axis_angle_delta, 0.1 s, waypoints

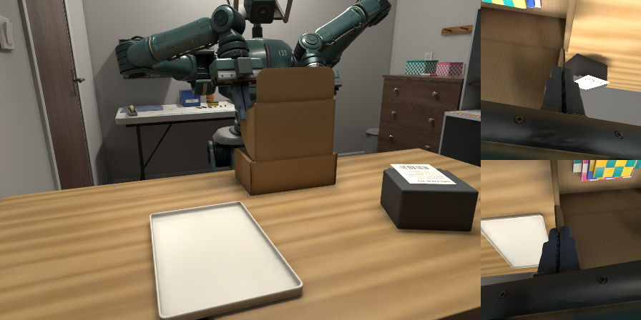R 557 -204 171, 34 6 -94, -18 98 0, 2. L 542 -3 153, 63 -8 -77, 13 99 0, 2. Base. Camera 1252 -401 288, -92 25 -29, 26 96 -2

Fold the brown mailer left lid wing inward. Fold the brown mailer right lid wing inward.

right position: -0.3 0.9 -0.2; rotation: 0.05 -0.22 -0.97 9.2; gripper: 0.0
left position: -0.3 -1.1 -0.1; rotation: -0.06 -0.16 0.98 9.1; gripper: 0.0
base: 0.0 0.0 0.0
